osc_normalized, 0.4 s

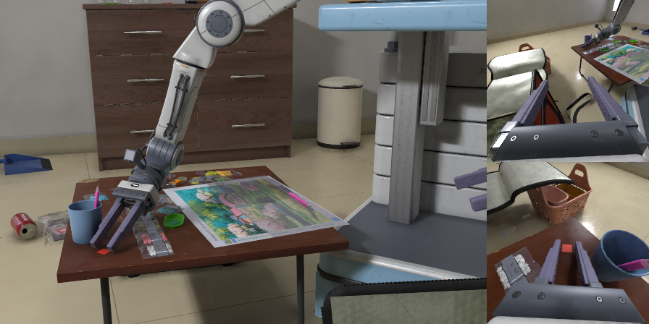R 690 -545 17, 85 7 -53, 9 -100 0, 29. L 582 62 182, 37 -87 -33, -92 -39 1, 80. Camera 1340 160 411, -82 -51 -25, -52 85 -1

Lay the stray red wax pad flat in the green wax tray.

[-0.001, 0.000, -0.006, 0.000, 0.000, 0.000, 0.28, 0.000, 0.000, 0.000, 0.000, 0.000, 0.000, -1.00]
